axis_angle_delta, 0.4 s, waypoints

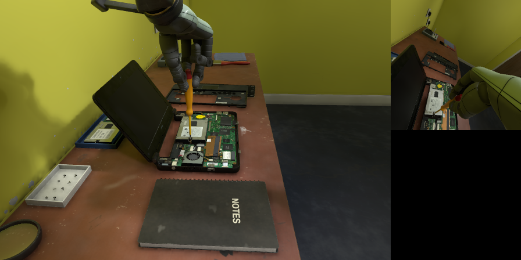R 267 476 164, 5 -5 -100, 92 -39 7, 4, tips 20 45 148, 31 66 150, 8 69 150, -14 52 67. Camera -289 379 359, 86 13 -49, 13 -99 -4

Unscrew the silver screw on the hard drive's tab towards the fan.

position: 0.0 -0.2 -0.2; rotation: 0.01 -0.01 1.00 25.6; gripper: 0.0; thumb: 0.1 1.7 -0.6; index: -0.2 -0.9 -0.4; middle: 0.0 -0.9 -0.4; ring: 0.0 0.0 0.0
